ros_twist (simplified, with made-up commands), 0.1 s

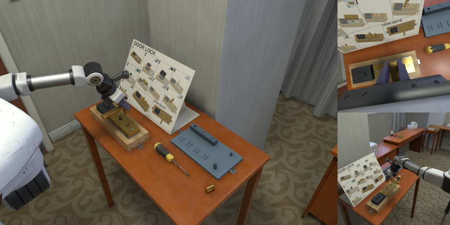R 751 93 154, 42 -16 -90, -35 -94 0, 22. Base. Camera 79 -504 865, 65 38 -65, 48 -88 -4

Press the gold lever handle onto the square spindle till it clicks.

twist: {linear: {x: -0.018, y: 0.101, z: -0.026}, angular: {x: 0.00, y: 0.00, z: 0.00}}
gripper: {position: 0.000}
cmd_vel: {linear: {x: 0.000, y: 0.000}, angular: {z: 0.00}}
